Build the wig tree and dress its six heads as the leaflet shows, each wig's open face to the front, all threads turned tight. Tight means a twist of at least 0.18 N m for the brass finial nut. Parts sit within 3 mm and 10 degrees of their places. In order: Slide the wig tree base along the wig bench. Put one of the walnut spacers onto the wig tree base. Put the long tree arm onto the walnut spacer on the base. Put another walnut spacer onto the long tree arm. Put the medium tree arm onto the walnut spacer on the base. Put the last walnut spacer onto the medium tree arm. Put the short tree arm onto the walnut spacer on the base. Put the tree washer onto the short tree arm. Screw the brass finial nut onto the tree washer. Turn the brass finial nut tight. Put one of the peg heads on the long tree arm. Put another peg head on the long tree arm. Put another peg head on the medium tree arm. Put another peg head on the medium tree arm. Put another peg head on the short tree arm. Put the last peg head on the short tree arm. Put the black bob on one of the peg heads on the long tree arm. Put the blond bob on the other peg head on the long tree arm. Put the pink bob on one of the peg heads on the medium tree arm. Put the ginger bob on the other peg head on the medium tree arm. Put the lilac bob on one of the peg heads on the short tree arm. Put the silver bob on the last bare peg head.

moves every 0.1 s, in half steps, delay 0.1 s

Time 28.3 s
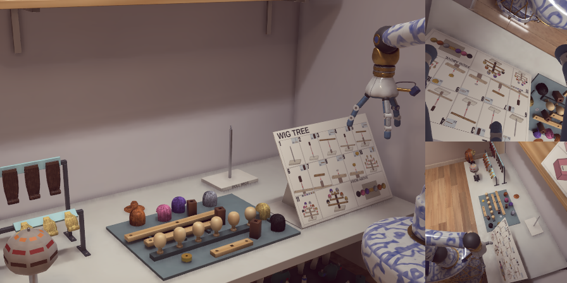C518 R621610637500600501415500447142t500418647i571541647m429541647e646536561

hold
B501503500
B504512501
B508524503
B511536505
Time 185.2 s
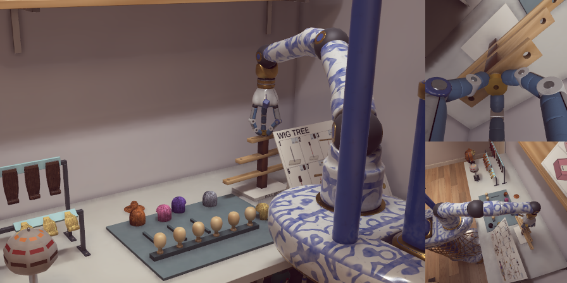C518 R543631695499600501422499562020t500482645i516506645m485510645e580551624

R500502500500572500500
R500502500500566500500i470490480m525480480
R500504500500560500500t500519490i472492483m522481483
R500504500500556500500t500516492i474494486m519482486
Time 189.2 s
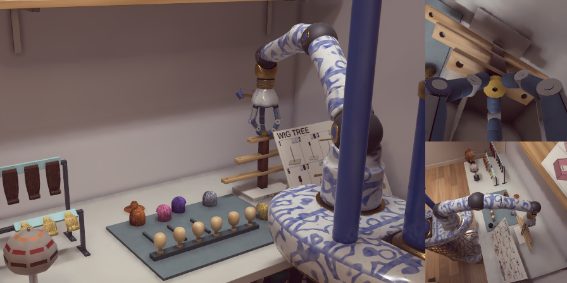C518 R543631696500600501582499557020t500483644i513508644m481508645e571547622

Ri473495484m530481479
Rt500519489i475492484m532484478
R503500499
R503498499t500515492i482492489m526488485
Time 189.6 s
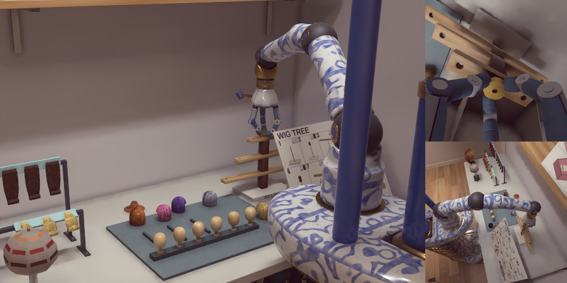C518 R543631696500600501582499557021t500484644i510512644m477503645e571547622

Rt500505498i493498497m509495496
R503498499t500499500i500501500m500499500
Rt500499500i501501500m499500500
Rt500498500i501501500m499500500
Rt500498500i501501500m499501500
Rt500497500i502502500m497501500
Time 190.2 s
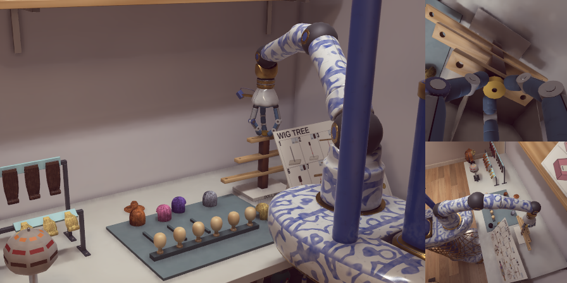C518 R543631696500600501583499556025t500481645i512513644m475504646e571547622

Rt500498499i502502499
Rm499500499
Rt500497501i506501501m502504500
Rt500496502i507500502m503506501
R500496500t500496502i507499502m503507501
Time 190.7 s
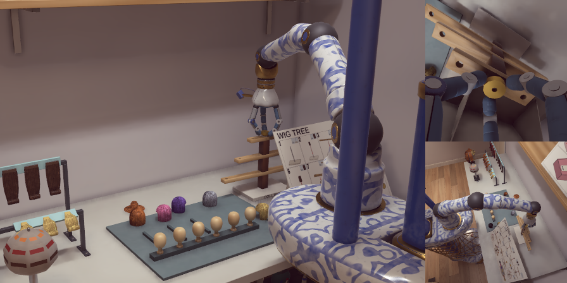C518 R543631696500600501583499556031t500478644i515515644m473506645e571547622

R500494500i505499502
Rt500498501
Ri502500501m500501500
Rm500501500
